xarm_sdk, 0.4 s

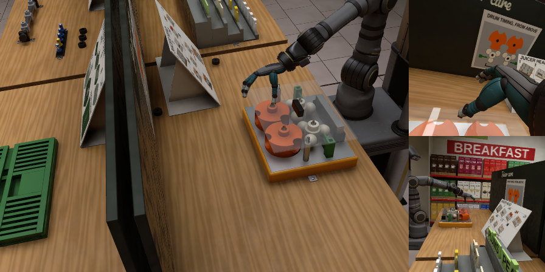R 471 164 197, 36 45 -82, 90 -38 19, 75, tips 13 -4 105, 18 83 105, 4 83 105. Base. Camera 757 1114 949, -9 -74 -67, -98 19 -8
arm.set_servo_cartesian([470.6, 164.4, 197.4, 166.7, -33.0, 74.4])
arm.set_gripper_position(787)
arm.move_thumb(13.0, -4.4, 104.7)
arm.move_index(18.0, 82.7, 105.3)
arm.move_middle(3.7, 82.8, 105.3)
base.move(0.0, 0.0, 0.0)

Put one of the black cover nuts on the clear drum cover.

arm.set_servo_cartesian([552.2, 125.0, 166.8, 175.6, -39.6, 40.2])
arm.set_gripper_position(791)
arm.move_thumb(13.1, -4.4, 104.7)
arm.move_middle(3.7, 82.7, 105.3)
base.move(0.0, -0.2, 0.0)
